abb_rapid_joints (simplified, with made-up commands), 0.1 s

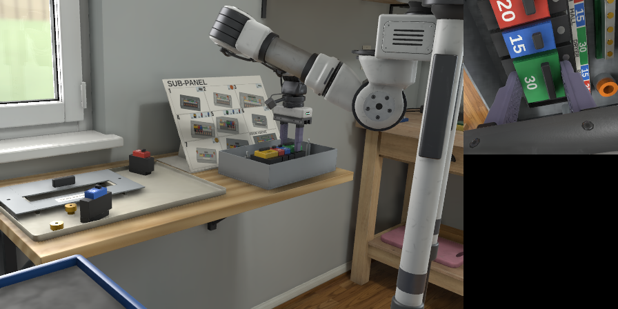R joints -12 114 100 118 72 71 -172, 539 -309 85, -1 0 -100, 95 -33 -1, 43. Torso joints 637. Base. Camera 58 1036 407, 44 -87 -24, -89 -46 4
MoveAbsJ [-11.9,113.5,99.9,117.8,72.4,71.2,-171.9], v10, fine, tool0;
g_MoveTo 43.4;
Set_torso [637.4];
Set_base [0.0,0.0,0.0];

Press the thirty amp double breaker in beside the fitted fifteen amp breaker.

MoveAbsJ [-10.8,114.3,102.9,117.7,72.6,68.6,-171.6], v150, fine, tool0;
g_MoveTo 33.4;
Set_base [0.2,-0.1,0.0];
